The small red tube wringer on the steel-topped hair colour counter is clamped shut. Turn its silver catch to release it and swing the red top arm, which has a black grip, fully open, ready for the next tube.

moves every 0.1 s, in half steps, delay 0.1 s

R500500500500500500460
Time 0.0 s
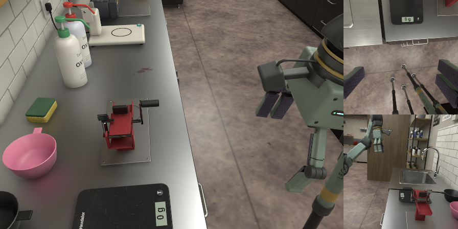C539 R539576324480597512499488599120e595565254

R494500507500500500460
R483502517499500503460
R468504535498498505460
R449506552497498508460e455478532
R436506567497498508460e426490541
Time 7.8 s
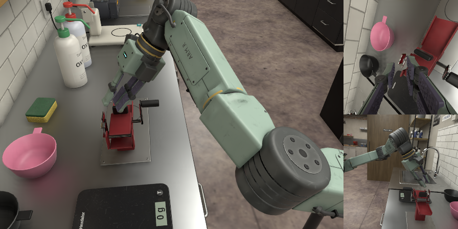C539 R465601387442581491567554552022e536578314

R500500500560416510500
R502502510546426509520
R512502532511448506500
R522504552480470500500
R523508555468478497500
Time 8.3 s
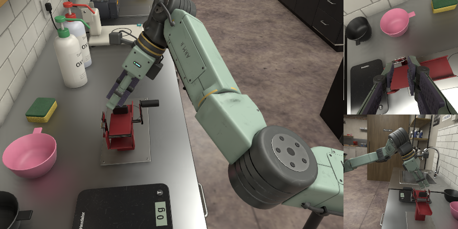C539 R466601390443581484509525596029e535579321

R521514545470480496500
R518518538473482499500
R513516529479486498500
R508508516488492499500
hold
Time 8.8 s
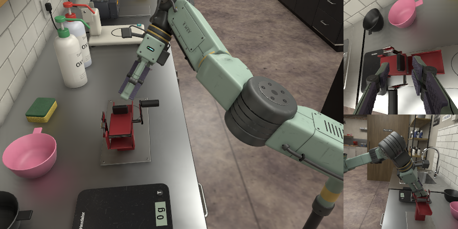C539 R471605402451574454493549587042e538578349

hold
hold
R490514493
R481526482
R476536476
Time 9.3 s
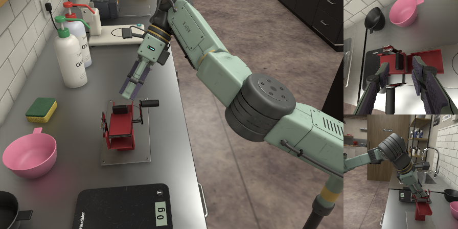C539 R471606402451573453492550586042e538579350

R476534476
R483526482
R488518488
hold
R499502498
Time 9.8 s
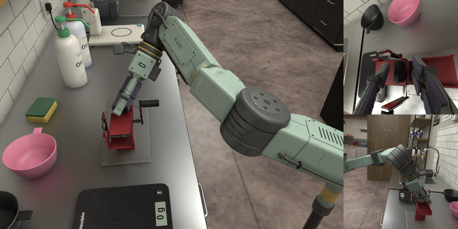C539 R466614397451573453492550586042e535582345

R500500500501500502482
hold
hold
hold
hold
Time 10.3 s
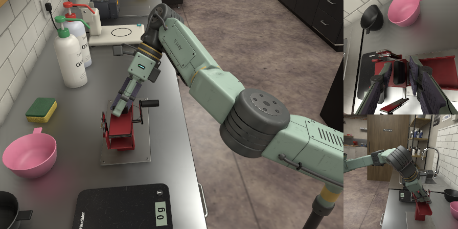C539 R465614396451573453492550586028e535583345

R500500500
R500498500
R501490497504500500497
R500480496511500499500
R501464488521500502500
R502452481528500503500
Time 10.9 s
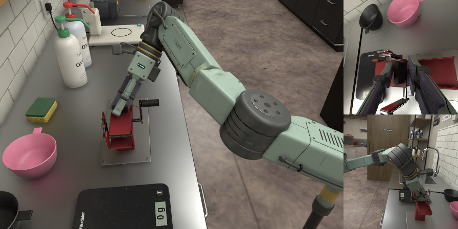C539 R465612396451576456492546589027e535582343

R503450472530500504506
R504450465533500505508
R504456461533500505500
R505466458533500505505
R504472456531500505500
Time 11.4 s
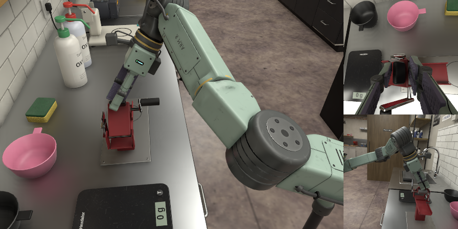C539 R466601389449584483491515598032e535579323

R505476454533500505507
R505482454532500503500
R505488454532500503500
R504494456533500505500
R504498456533500505510
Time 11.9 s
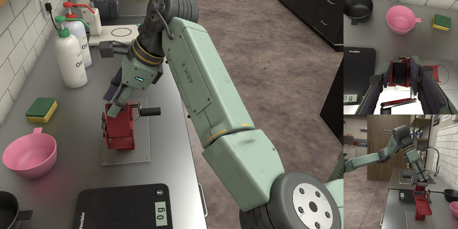C539 R467596378446584511491481598034e537585299

R505502458535500504500
R503510463535500504500
R502514466535500504500
R503514468534500502500
R503512472531500501490
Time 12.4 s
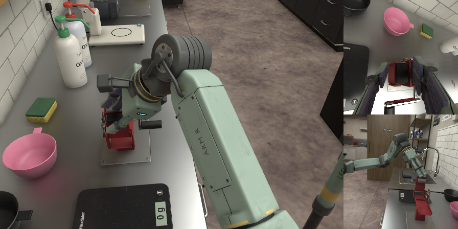C539 R468597367443573538492450586044e543602279

R502512477527500501500
R502510486518500501500
R501506493512500501500
R501506493
hold
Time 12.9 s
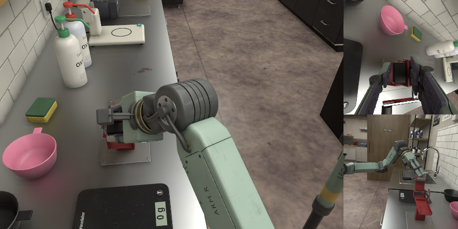C539 R469600362442562553494432573036e548616272

hold
R500500500500500500500
hold
hold
hold
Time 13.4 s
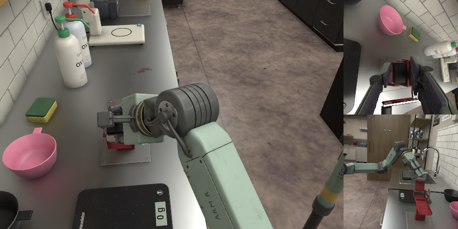C539 R469600362441560554494430571035e548617272

R500500500500500500500
hold
hold
hold
R500500500500500500515
R500502496497500499500
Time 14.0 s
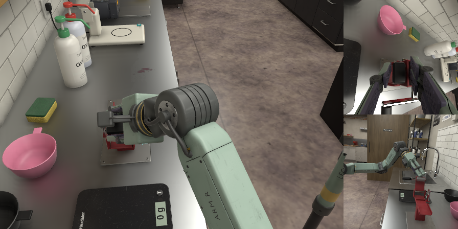C539 R469600362441560554494430571035e548617272

R500502491
R501502493497500499500
R503500497497500499531
R508492494493500499500
R517480485488500499500
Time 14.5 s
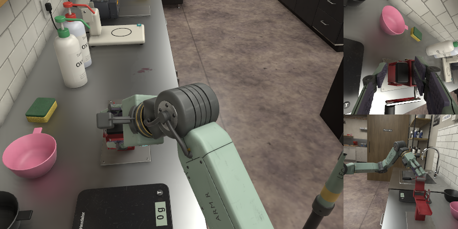C539 R469600361442562553493432573053e548617271

R527466478479500498500
R534460478470500496500
R534456482465500496500
R532456488463500497500
R529458491463500497500
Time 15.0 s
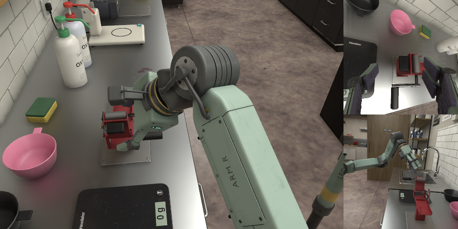C539 R476591356443573538492449586080e549600271

R523460494467500495500
R516470497476500496500
R511482499486500498500
R506492499
R502498499
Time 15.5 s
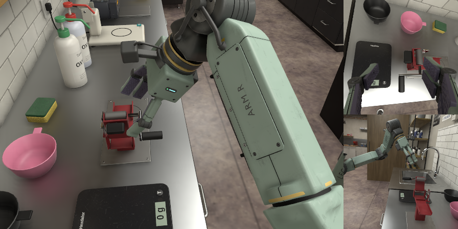C539 R482582355445582518491473596080e550583277

R500500500500500500500
hold
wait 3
R498502501
hold
hold
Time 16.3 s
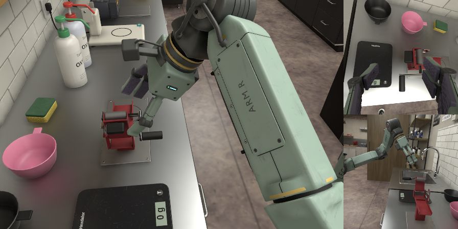C539 R482582355445582517491474596080e550582277

hold
hold
hold
hold
hold
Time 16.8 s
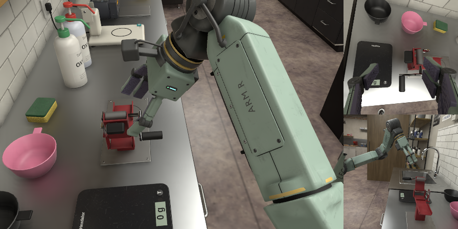C539 R482582355445582517491474596080e549583277

hold
hold
hold
hold
hold
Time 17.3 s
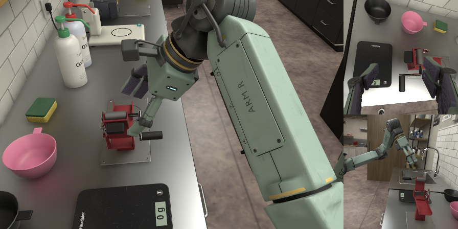C539 R482582355445582517491474596080e549583277

done
